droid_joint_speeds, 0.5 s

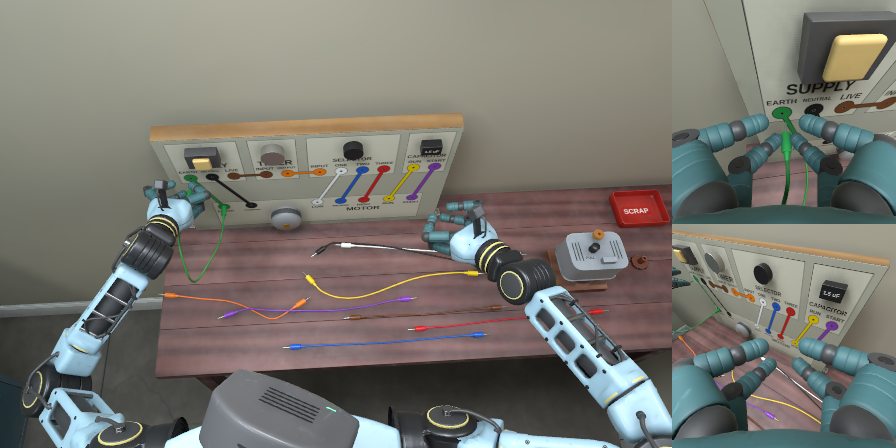R joints 36 119 -34 134 134 -14 65, 476 -283 1140, 78 46 -42, 51 -86 0, 25, tips 19 -21 109, 19 21 110, -19 17 131, -19 -17 131. L joints 35 47 -28 121 27 -68 128, 603 220 1070, 89 -11 -45, -12 -99 0, 25, tips 19 20 109, 19 -21 109, -19 -9 132, -19 14 133. Torso joints 688. Base. Camera 25 -70 1996, 46 -2 -89, -5 -100 0

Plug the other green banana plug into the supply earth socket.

[0.00, 0.00, 0.00, 0.00, 0.00, 0.00, 0.00, 0.77, 0.000, 0.000, 0.000, 0.000, 0.000, 0.000, 0.000, 0.000, 0.000, 0.000, 0.000, 0.000, 0.07, -0.15, -0.09, -0.05, -0.28, -0.15, 0.15, 0.77, 0.000, 0.000, 0.000, 0.000, 0.000, 0.000, 0.000, 0.000, 0.000, 0.000, 0.000, 0.000, 0.000, 0.000, 0.000, 0.000]
